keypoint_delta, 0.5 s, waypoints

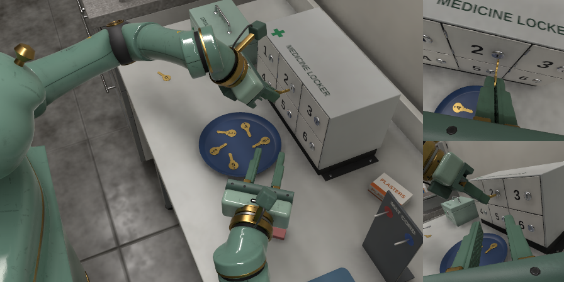R 70 653 482, 27 0 96, 96 0 -27, 30. L 87 653 641, 62 75 24, 36 0 -93, 2. Camera 800, -4 78 63, 100 5 0

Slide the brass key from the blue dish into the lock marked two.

R500500500 L507498504499501504502501496
